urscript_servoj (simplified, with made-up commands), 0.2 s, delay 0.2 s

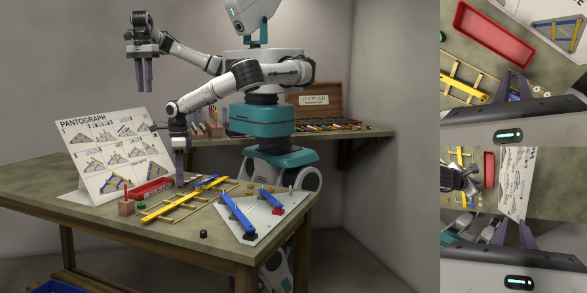R joints 119 35 -95 87 -67 103 29, 470 -180 338, 0 0 -100, 42 -91 0, 31. L joints 92 19 -113 91 -89 68 48, 457 67 23, 0 0 -100, -40 -91 0, 20. Torso joints 320. Base. Camera 1026 1241 435, -52 -83 -22, -84 54 -2
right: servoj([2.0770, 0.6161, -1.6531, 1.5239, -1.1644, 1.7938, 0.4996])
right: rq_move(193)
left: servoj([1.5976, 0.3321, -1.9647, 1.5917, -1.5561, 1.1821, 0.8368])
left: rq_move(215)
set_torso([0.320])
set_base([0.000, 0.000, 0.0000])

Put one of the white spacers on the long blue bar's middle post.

right: servoj([2.0774, 0.6166, -1.6529, 1.5250, -1.1642, 1.7937, 0.5003])
left: servoj([1.6233, 0.3434, -1.9495, 1.6105, -1.5376, 1.2049, 0.8375])
left: rq_move(255)
set_base([0.000, 0.000, 0.0001])
